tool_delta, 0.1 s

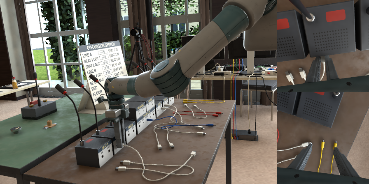R 275 424 1886, 0 100 -1, 25 0 97, 68. L -112 473 1140, 1 100 0, 40 0 91, 14. Base. Camera 516, -2 21 98, 100 8 0

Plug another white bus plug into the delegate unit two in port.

R500500500 L510501500500501500486 B500500500
